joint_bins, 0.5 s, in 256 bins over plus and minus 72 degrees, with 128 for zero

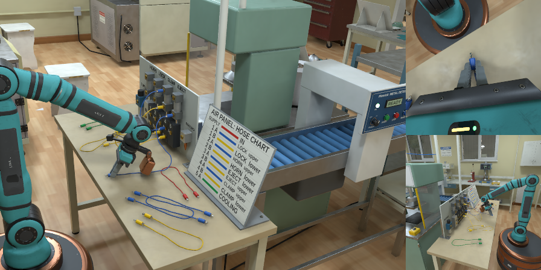R joints 21 -6 129 7 85 12, 413 -104 16, -40 28 -87, 57 82 0, 12. Camera -534 -1411 984, 68 59 -44, 68 -73 5

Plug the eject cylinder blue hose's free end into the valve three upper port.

121 122 119 123 142 107 0
